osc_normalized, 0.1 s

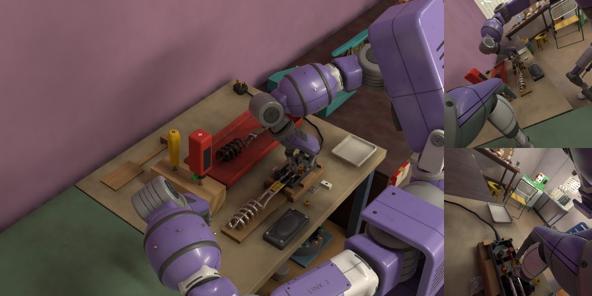R 458 -92 902, -1 1 -100, -73 -68 0, 5, tips 14 34 124, 15 62 124, 7 45 62, -10 43 56. L 435 324 984, 1 0 -100, -23 97 0, 66, tips 15 8 124, 16 -102 125, 6 -43 74, -10 -40 66. Base. Camera -154 909 1926, 51 -57 -64, -74 -68 2

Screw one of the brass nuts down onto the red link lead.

[0.000, 0.000, 0.000, 0.000, -0.001, -0.031, 1.00, 0.000, 0.009, -0.003, 0.006, -0.011, -0.005, 0.000, 0.000, -0.016, 0.000, 0.003, -0.017, 0.000, 0.000, 0.000, 0.000, 0.000, 0.000, -0.37, 0.000, 0.000, 0.000, 0.000, 0.000, 0.000, 0.000, 0.000, 0.000, 0.000, 0.000, 0.000, 0.000, 0.000, 0.000]
